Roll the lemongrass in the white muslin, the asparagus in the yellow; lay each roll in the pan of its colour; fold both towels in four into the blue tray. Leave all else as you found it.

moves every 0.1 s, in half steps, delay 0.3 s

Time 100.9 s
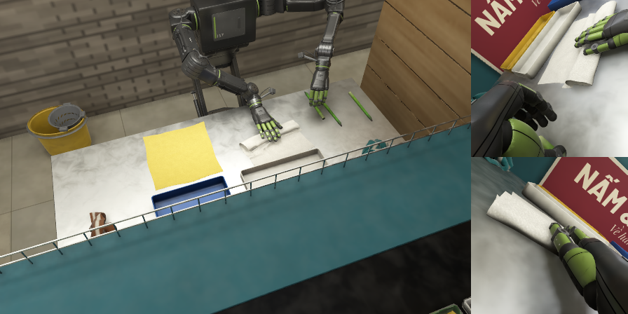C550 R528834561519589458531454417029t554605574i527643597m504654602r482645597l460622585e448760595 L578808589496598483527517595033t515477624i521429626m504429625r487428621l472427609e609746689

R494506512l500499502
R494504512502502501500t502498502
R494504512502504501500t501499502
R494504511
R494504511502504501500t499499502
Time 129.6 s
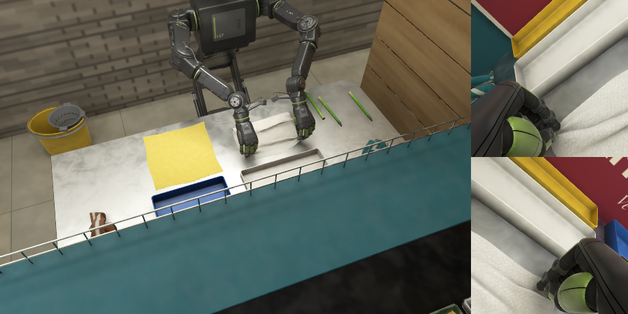C550 R505815523502600495532495405000t514553620i522550625m504547624r488551622l472552609e437748593 L557816543501600497468503595000t515450619i521445625m504446624r487448622l473446609e573748639

Rm499504502
Rt498493501i501502501
Rt497490502i502505502m499506503r500502500l500502500
R498498504t497484502i502510502m498510502r500506500l500506500
R500500504t496481502i501508502m498511502r500508500
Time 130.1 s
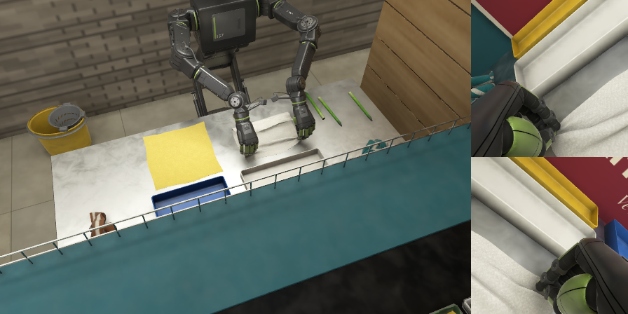C550 R505815523502600495532495405000t514551619i523549625m503546624r488551622l472553609e437748593 L557816543501600497468503595000t515450619i521445625m504446624r487448622l473446609e573748639

R499500506502500501500t496481502i501510502m498513503r500510501l499508500
R499502506t499490501i500508501m499508501r500507500l500507500
Rt501493502i500513502m501510501r500507500l500508500
R498500504t502496502i500511501r500504499l501506500
R497500505502500501500t502496502i500510500m501507500r500504499l501506500
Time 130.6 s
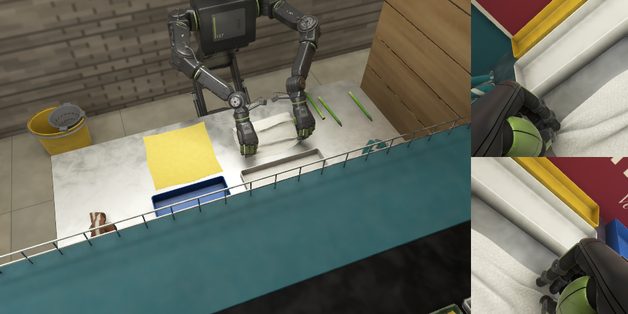C550 R505816524502600496532496405014t511530621i525558628m501560626r487562622l472562609e437748593 L557816543501600497468503595000t515450619i521445625m504446624r487448622l473446609e573748639

R497500505t502497501i499508499m501505499r500504500l500505500
R500500504t501497501i498507498r500504500l500504500
R500502504502500501500t501496500i498505497m500505499r500505500l500505500
R497502505t501496500i499506498m500504500r500505500l500505500
R497500505t501495500i500506499m500505500r500506500l500506500
